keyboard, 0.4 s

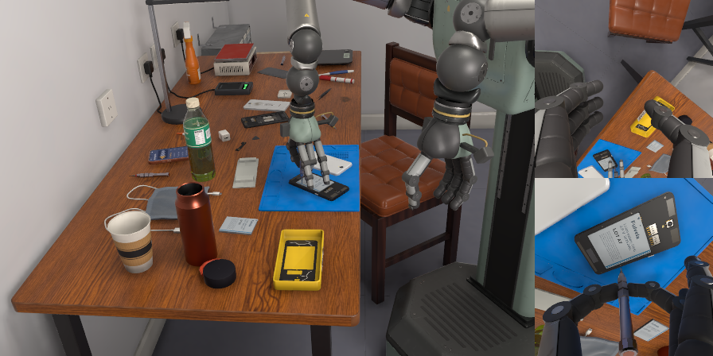R 30 704 1274, -6 100 -3, 46 0 -89, 5, tips 0 -13 129, 23 81 144, 0 10 131, -23 81 144. L 245 553 862, -16 98 -8, -90 -18 -40, 52, tips 0 36 145, 23 -34 146, 0 -34 146, -23 -34 146. Base. Camera 770, -4 49 87, 100 8 0

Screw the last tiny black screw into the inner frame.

R> d2 w3 q51 x5 L> x1
